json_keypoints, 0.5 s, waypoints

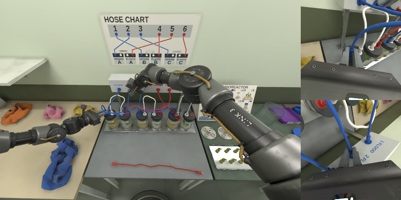R 725 139 282, 40 52 -76, 2 82 57, 12. L 619 313 184, 77 -52 -38, -56 -83 0, 12. Base. Head 0 45. Camera 128 -1 784, 71 0 -70, 0 -100 0
{"right": {"points": [676.6, 77.4, 372.6, 724.3, 126.3, 272.6, 724.9, 152.3, 290.7]}, "left": {"points": [526.6, 375.4, 228.9, 609.6, 299.8, 183.6, 627.6, 326.3, 183.5]}, "base": [0.0, 0.0, 0.000], "head": [-0.001, 0.782]}

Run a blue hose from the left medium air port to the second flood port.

{"right": {"points": [687.3, 78.1, 371.3, 738.4, 131.0, 275.9, 738.8, 147.6, 287.5]}, "left": {"points": [527.7, 374.8, 217.9, 612.9, 304.6, 169.7, 624.3, 321.5, 169.5]}, "base": [-0.1, 0.0, 0.000]}
